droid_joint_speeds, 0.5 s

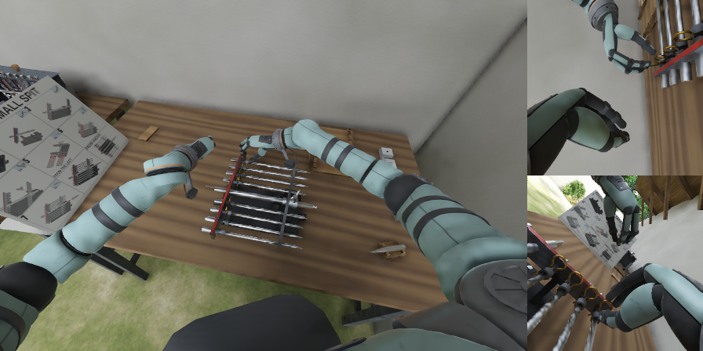R joints 47 38 -41 72 114 -46 -43, 589 -106 107, 20 38 -90, 43 79 43, 15, tips 12 25 105, 18 53 105, 3 53 105. L joints 48 29 -48 97 19 -52 16, 596 28 170, 75 11 -66, -40 86 -31, 3, tips 13 -31 104, 18 -47 105, 3 -47 105. Torso joints 290. Base. Camera 110 -21 613, 60 -17 -78, -25 -97 2

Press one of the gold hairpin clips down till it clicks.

[-0.01, -0.01, 0.00, -0.02, 0.00, 0.00, -0.02, 0.82, 0.000, 0.000, 0.000, 0.000, 0.000, 0.000, -0.002, -0.002, 0.002, 0.00, 0.00, 0.00, 0.00, 0.00, 0.00, 0.00, 0.95, 0.000, 0.000, 0.000, 0.000, 0.000, 0.000, 0.000, 0.000, 0.000, 0.000, 0.000, 0.000, 0.000]
